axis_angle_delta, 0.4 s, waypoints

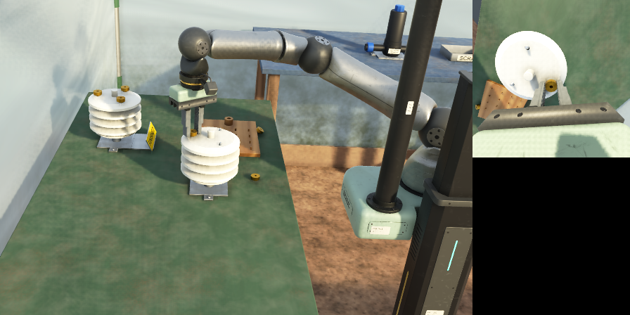R 41 638 164, 0 0 -100, -56 83 0, 22. Base. Camera -1235 608 774, 88 -6 -47, -3 -100 6

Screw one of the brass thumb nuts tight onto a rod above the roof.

position: 0.0 0.0 0.0; rotation: 0.00 0.00 -1.00 55.2; gripper: 0.0
base: 0.0 0.0 0.0
